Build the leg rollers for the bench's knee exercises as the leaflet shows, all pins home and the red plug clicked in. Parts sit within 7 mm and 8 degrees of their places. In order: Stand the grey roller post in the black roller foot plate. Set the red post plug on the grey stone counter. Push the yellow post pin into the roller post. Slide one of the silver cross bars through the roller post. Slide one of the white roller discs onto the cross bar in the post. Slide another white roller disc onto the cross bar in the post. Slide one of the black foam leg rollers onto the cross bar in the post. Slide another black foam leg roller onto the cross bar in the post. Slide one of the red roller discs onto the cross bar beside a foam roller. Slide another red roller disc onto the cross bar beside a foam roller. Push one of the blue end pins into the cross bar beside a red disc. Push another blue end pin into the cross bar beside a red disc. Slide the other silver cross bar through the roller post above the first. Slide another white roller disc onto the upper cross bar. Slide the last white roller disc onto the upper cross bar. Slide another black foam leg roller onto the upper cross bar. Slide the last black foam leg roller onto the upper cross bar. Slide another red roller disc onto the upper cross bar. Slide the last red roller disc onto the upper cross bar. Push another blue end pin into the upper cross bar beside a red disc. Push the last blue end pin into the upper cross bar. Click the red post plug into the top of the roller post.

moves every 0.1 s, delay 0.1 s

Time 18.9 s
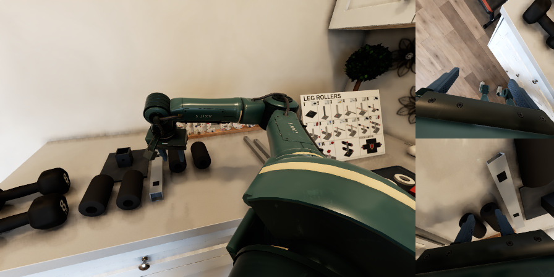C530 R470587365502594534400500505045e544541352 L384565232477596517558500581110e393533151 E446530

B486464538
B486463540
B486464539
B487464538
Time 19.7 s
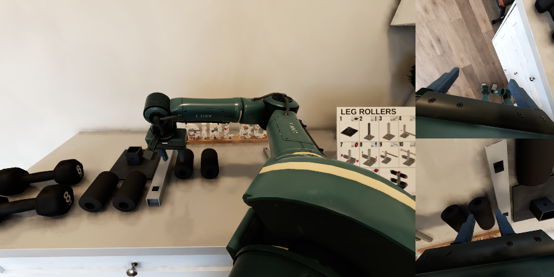C530 R470587365501594534400500505045e544541352 L384565232477596517558500581110e392533150 E446530

B495487515
B497493508
hold
hold
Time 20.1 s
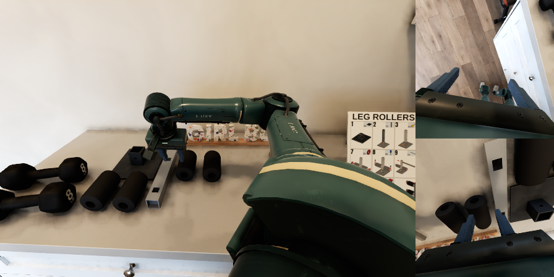C530 R470587365501594534400500505045e544541352 L384565232477596517558500581110e392533150 E446530

hold
hold
hold
hold
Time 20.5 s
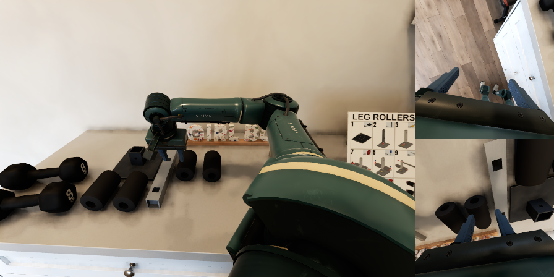C530 R470587365501594534400500505045e544541352 L384565232477596517558500581110e392533151 E446530

hold
R493505509
R485510519
R479515526
R477516529
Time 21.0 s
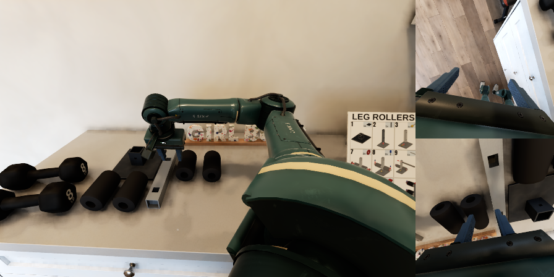C530 R467589369501594534400500505045e541542353 L384565232477596517558500581110e392533151 E446530

R479513526501499500500
R485510519
R492505510
hold
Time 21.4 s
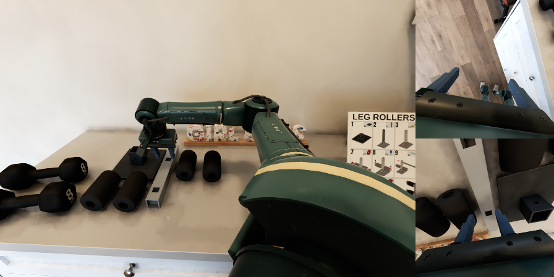C530 R459595379502594534400500504045e533543354 L384565232477596517558500581110e393533151 E446530

hold
hold
R499511499
R499523499500499500500
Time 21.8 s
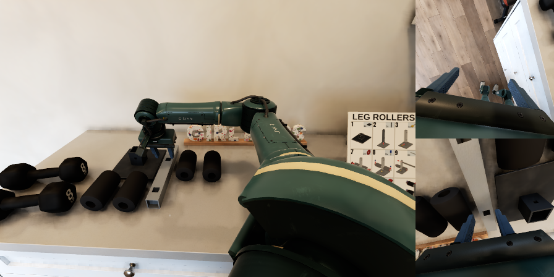C530 R458595380501594534400500504045e532543354 L384565232477596517558500581110e393533151 E446530

R499529499
R500527499
R500524499
R500521500
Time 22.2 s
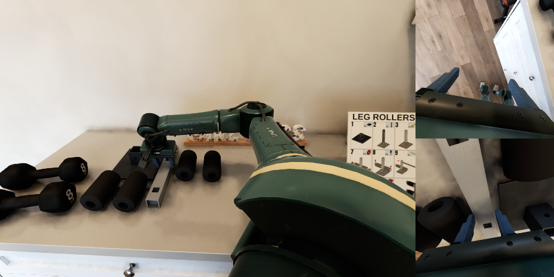C530 R458607379501594534400500504045e532547354 L384565232477596517558500581110e393533151 E446530

R500516500
R500512500
R500506500
R500502500
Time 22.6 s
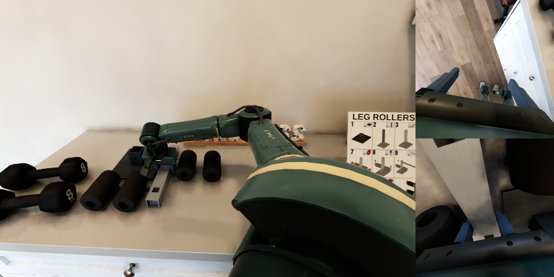C530 R458614379501594534400500504045e531550354 L384565232477596517558500581110e393533151 E446530

hold
R500500500500500500460
R500500500500500500460
R500500500500500500460
R500500500500500500490
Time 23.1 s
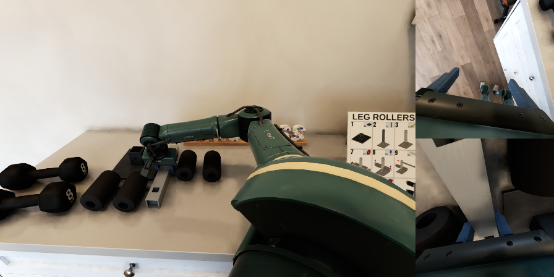C530 R458614379501594534400499504040e531550354 L384565232477596517558500581110e392533151 E446530

R500500500500500500490
R500500500500500499490
hold
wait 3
R499484500500500500500
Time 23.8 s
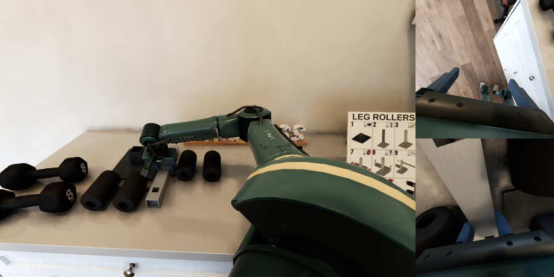C530 R458614379501594534400500504040e531550354 L384565232477596517558500581110e392533151 E446530

R498468500499501502500
R492455503495506507500
R487453504490512512500e501485501
R482456506486516516500e500487499
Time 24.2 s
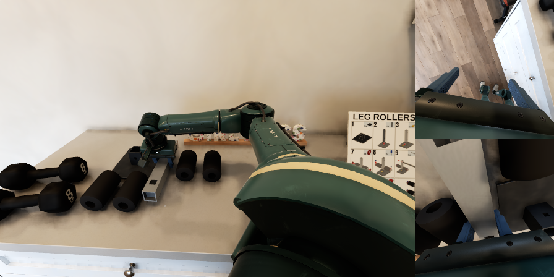C530 R457604379499595531400496507040e532547354 L384565232477596517558500581110e393533150 E446530

R480460507484518519500e499491500
R480463508484518519500e498495500
R479461509484518520500e497494500
R479463508484518519500
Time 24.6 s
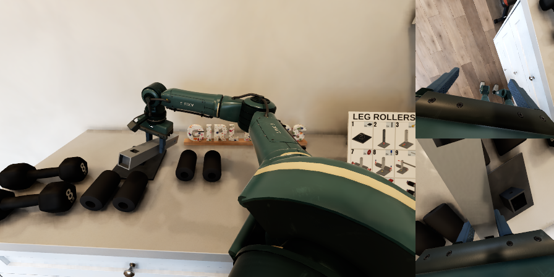C530 R448587382479597510409477535040e531543354 L384565232477596517558500581110e393533150 E446530

R478462508484518519500
R479463508484518519500
R480466508484518520500
R481469508483519520500
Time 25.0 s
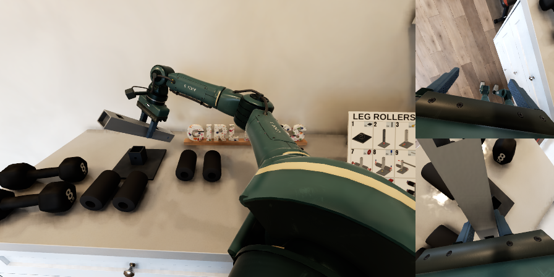C530 R438570386450587494434467567040e529541354 L384564232477596517558500581110e393533150 E446530

R482470508483519519500
R483473508484518519500
R484476507484518519500
R485480506483519519500
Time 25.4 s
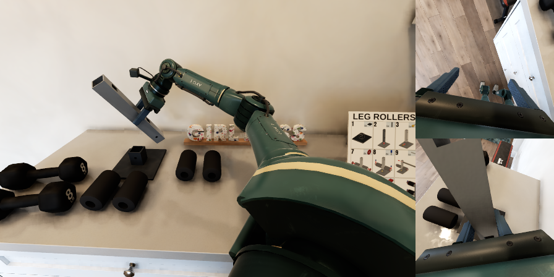C530 R431560389429569490461472588040e530543354 L384564232477596517558500581110e393533150 E446530

R486482506484518519500
R487485505485517518500
R489489505486516516500
R492499503490512512500
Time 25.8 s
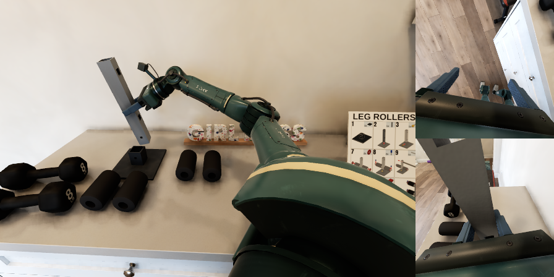C530 R425553392411546497491490599040e534547353 L384564232477596517558500581110e393533150 E446530

R496508502494507507500
R499508501498503503500
hold
hold
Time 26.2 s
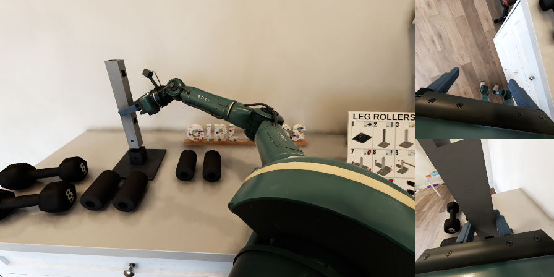C530 R422555393406535504504501600040e537550353 L384564232477596517558500581110e393533150 E446530

R501497499500500501500
hold
hold
hold
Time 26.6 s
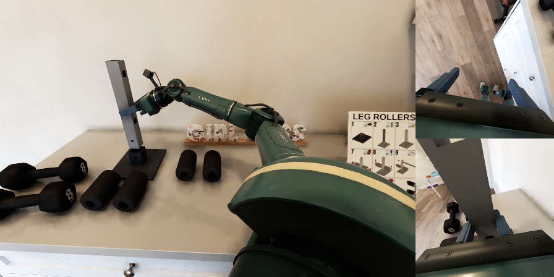C530 R422555394406534504504501600040e537550353 L384564232477596517558500581110e393533150 E446530

hold
R500497499
R500496498
hold
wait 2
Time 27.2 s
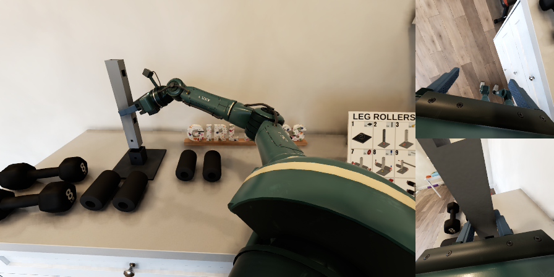C530 R422554393406534504504501600040e537550353 L384564232477596517558500581110e393533150 E446530

hold
R500500500
R499503500
R499504500500499500500
R499504500
R500503499
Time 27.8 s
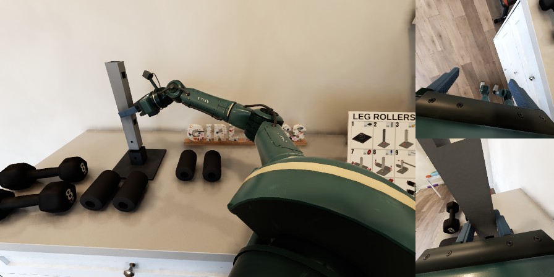C530 R422556393406535503504501600040e537551353 L384564232477596517558500581110e393533150 E446530

R500504499
R500504499
R500504500
R500506499
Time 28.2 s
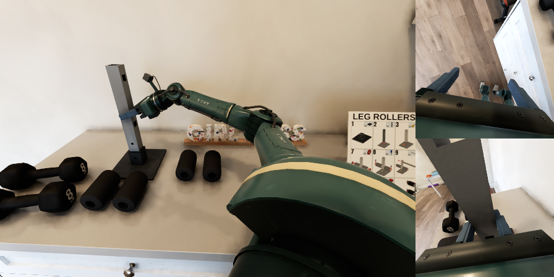C530 R422558394406534503504500600040e537552353 L384564232477596517558500581110e393533151 E446530

R500499500500500500500
hold
hold
R500499499
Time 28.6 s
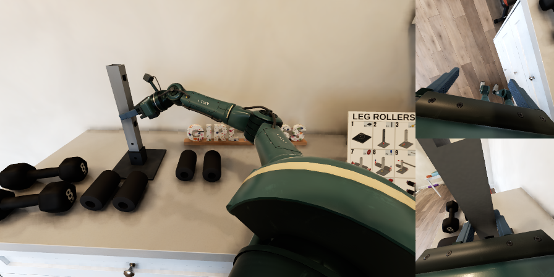C530 R422558394406534503504501600040e537552353 L384565232477596517558500581110e393533150 E446530

hold
hold
R500495499
R500492499
R500492500500500500500
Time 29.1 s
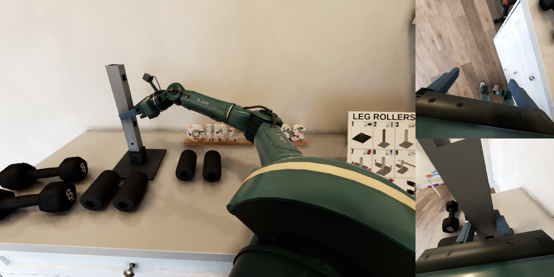C530 R422558393406535503504501600040e537552353 L384564232477596517558500581110e393533150 E446530

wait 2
R500497499
hold
R501499499
R501501499501499501500
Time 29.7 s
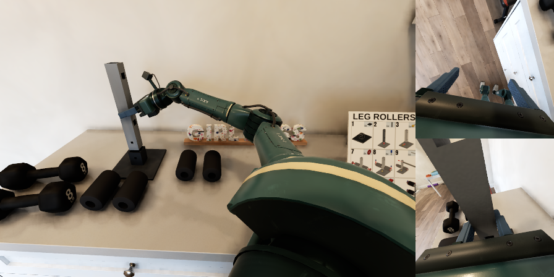C530 R421557394406535503504500600040e536551353 L384564232477596517558500581110e393533150 E446530

R501503499
R500503500
R500503499
R500505499
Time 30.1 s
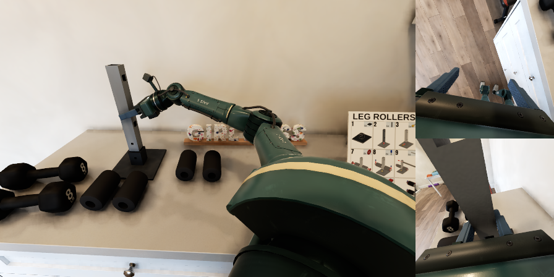C530 R421558394406534503503500600040e536552353 L384564232477596517558500581110e393533151 E446530

R500508499
R500499500
hold
hold
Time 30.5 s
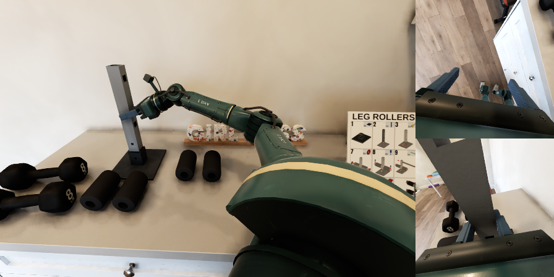C530 R422558394406534503503500600040e537552353 L384564232477596517558500581110e393533151 E446530

hold
hold
hold
R500496499
R500493499
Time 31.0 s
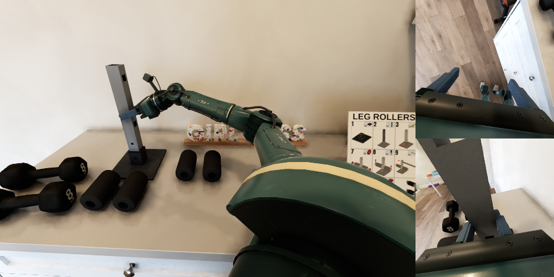C530 R422558394406534503503500600040e537552353 L384564232477596517558500581110e393533151 E446530

R500492500
hold
hold
hold
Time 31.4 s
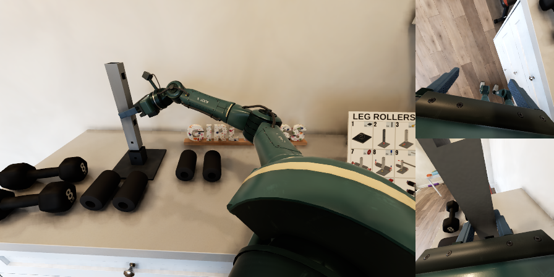C530 R421557394406534503503500600040e536551353 L384564232477596517558500581110e393533150 E446530

hold
R500500499499500501500
R499502499
R499503499
R500502499
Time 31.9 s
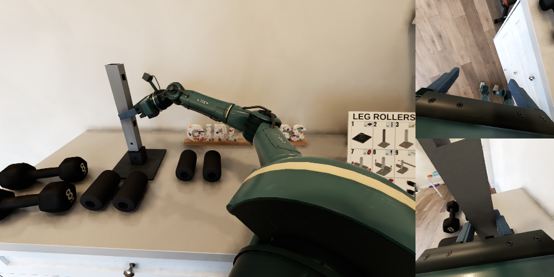C530 R421558393406534502503501600040e536552353 L384564232477596517558500581110e393533150 E446530

R501503499
R501506500
R500499500500500500500
hold
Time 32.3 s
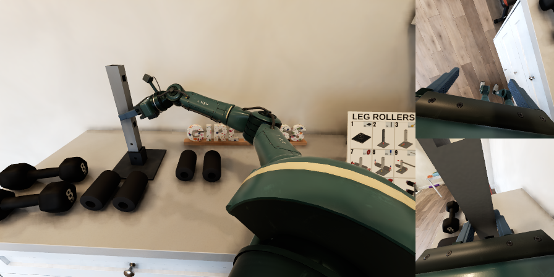C530 R421558394406533503503500600040e536553353 L384564232477596517558500581110e392533151 E446530

hold
hold
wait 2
R500496500
R500493500
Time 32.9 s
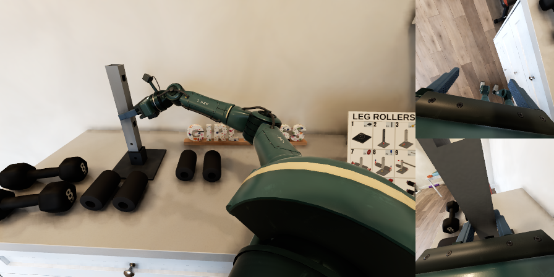C530 R421558393406534503503500600040e536552353 L384564232477596517558500581110e393533151 E446530

R500492500
hold
R501496499
hold
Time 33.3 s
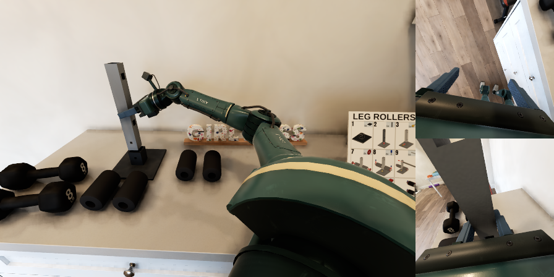C530 R421557393406534503503500600040e536552353 L384564232477596517558500581110e393533150 E446530

hold
R502499500499501500500
R504501500
R504502500500500500500
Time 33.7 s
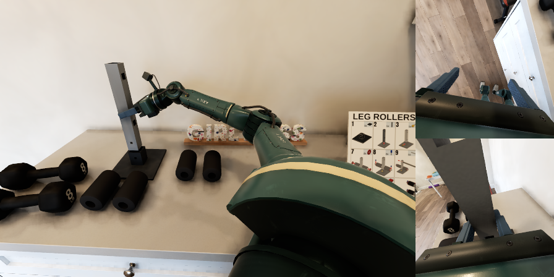C530 R421557394406534503504501600040e536552353 L384564232477596517558500581110e393533150 E446530

R502503500
R501504500
R500506499
R500499500
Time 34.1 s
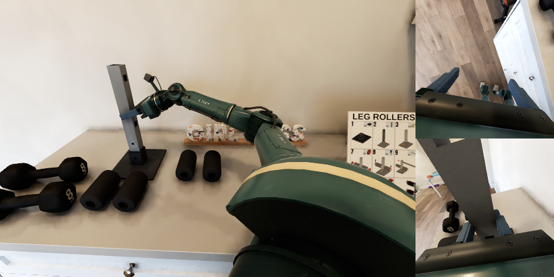C530 R422558394406533503504501600040e537552353 L384564232477596517558500581110e392533151 E446530

hold
hold
hold
hold
hold
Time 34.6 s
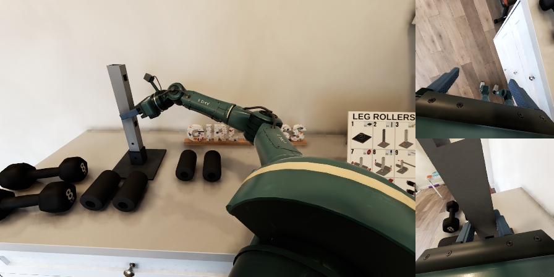C530 R422558394406534503503501600040e537552353 L384564232477596517558500581110e393533151 E446530

R500498499
R500496499
R500493499
hold
hold
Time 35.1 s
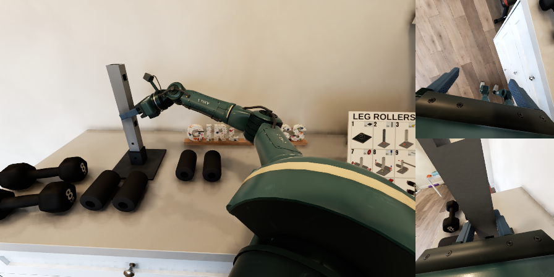C530 R422558394406535503503501600040e537552353 L384564232477596517558500581110e393533150 E446530

hold
hold
R499498501
R498500502
R499502501
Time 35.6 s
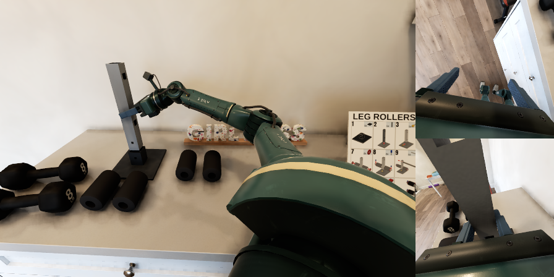C530 R422557394406534503503501600040e536552353 L384564232477596517558500581110e393533150 E446530

R500504500
R501504500
R501506500501500500500
R500499500500500500500
